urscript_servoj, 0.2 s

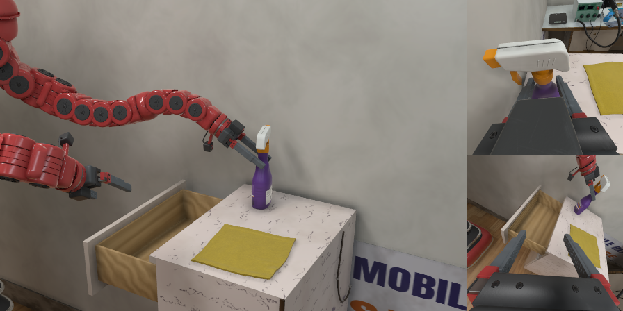R joints 40 28 -20 4 52 -33 74, 674 -16 1036, -6 82 -57, 91 28 30, 80. L joints 46 21 -17 11 -4 -18 -14, 852 419 995, 83 12 -55, 15 -99 0, 45. Torso joints 682. Camera 1496 -916 1590, -45 81 -36, 87 49 1
servoj([0.6927, 0.4864, -0.3462, 0.0668, 0.9063, -0.5825, 1.2903]) # right
rq_move(0) # right
servoj([0.8109, 0.3592, -0.3019, 0.1951, -0.0637, -0.3174, -0.2514]) # left
rq_move(111) # left
set_torso([0.682])

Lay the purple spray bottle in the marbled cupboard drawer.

servoj([0.8092, 0.3618, -0.3025, 0.1986, -0.0652, -0.3242, -0.2459]) # left
